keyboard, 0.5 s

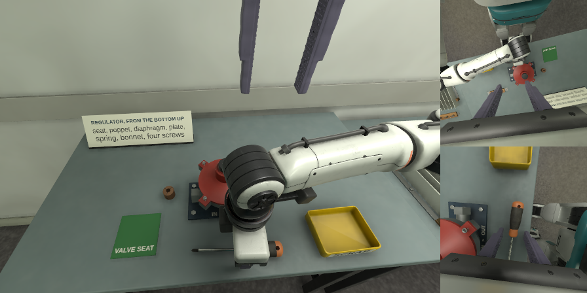R 51 451 137, 5 100 0, 1 0 -100, 57. L 72 126 243, 0 100 0, -100 0 0, 64. Base. Head 0 46. Camera 488, 0 72 70, 100 0 0

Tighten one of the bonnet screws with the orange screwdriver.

R> a1 f19 x38
